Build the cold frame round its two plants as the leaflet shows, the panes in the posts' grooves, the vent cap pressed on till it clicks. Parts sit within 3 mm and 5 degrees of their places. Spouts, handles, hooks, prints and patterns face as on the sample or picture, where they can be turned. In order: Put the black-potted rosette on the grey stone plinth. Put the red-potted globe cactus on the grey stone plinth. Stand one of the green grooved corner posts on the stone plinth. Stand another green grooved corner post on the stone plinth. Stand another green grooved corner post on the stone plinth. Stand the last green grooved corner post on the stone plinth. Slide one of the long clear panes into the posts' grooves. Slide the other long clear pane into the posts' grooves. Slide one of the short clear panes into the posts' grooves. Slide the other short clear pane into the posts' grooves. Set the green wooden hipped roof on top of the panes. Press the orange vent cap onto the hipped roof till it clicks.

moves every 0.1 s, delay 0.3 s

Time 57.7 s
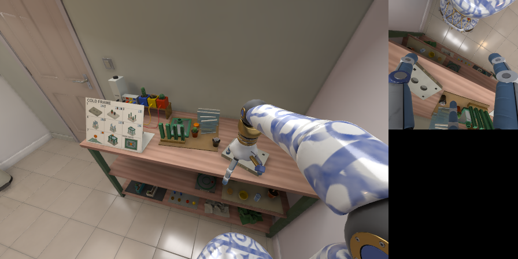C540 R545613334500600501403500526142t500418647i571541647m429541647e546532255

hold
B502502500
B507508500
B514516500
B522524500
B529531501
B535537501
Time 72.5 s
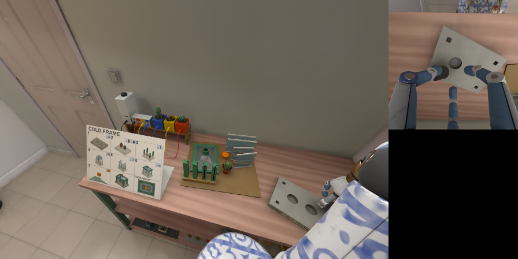C540 R637642313501600501428500570050t500467647i528516647m471516646e576541276

B500446499
B500447499
B500449499
B500454500
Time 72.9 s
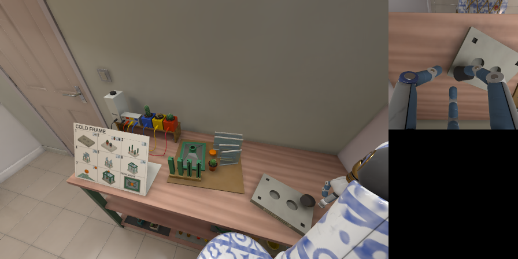C540 R637643313501600501428500570050t500467647i528516647m471516646e578541276

B500460499
B500467500
B500476500
B500485500
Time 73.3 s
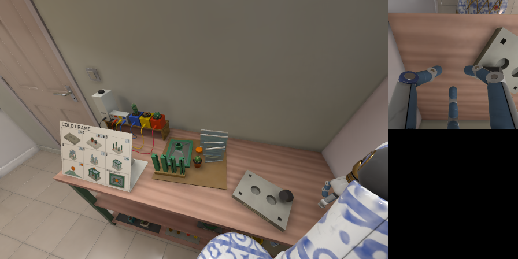C540 R637643313500600501428500570050t500467647i528516647m471516646e577541276

hold
hold
hold
hold
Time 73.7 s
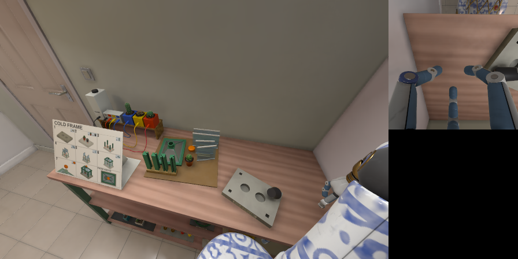C540 R637643313500600501428500570050t500467647i528516647m471516646e575541277

hold
R492501506498502504500t500496500i504502500m496502500
R483503512497504509500t500490500i509505500m492505500
R479504516495507514500m492505500
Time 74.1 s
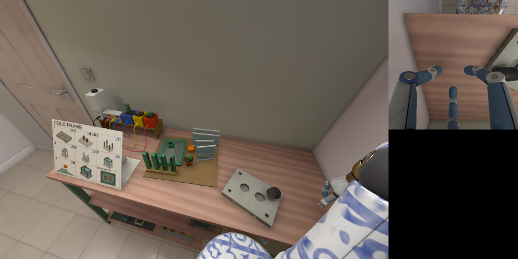C540 R637642313501600501428500570050t500467647i528516647m471516646e575541277

R479504515493508516500
R479505515492508517500
R479505516492508517500
R479505516492508517500
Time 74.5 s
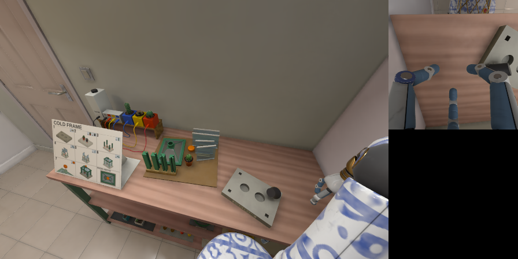C540 R631643317489599497432495573064t500459647i535520647m466520646e578544280

R479505516491508517500
R478505515491508517500
R478505515490508517500
R479505515490507517500
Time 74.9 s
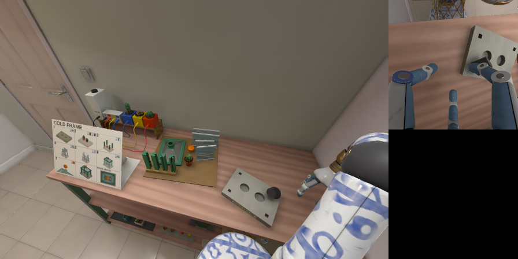C540 R620645325462592488445488583069t500457647i537521647m463521646e586554291

R479506516490507516500
R479506515489507516500
R478506515489506516500
R478506515488506516500
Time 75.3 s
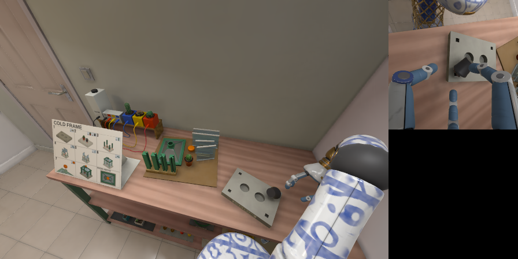C540 R612647330443580481455489589069t500457647i537521647m463521646e591562297

R479505515489505515500
R482504512492503511500
R486503509496502506500
R492502505
